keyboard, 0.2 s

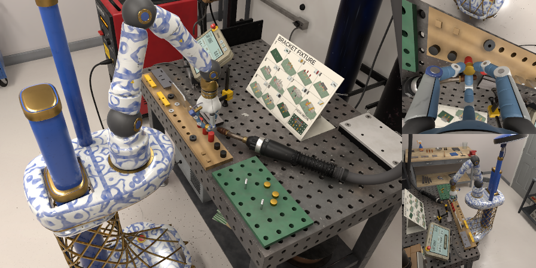R 32 922 1089, -1 100 0, -31 -1 95, 17, tips 0 -16 145, 14 9 146, -14 8 146. Base. Camera 1031, 0 66 75, 100 0 0

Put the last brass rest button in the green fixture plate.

> d36 f1 s44 e2 x4
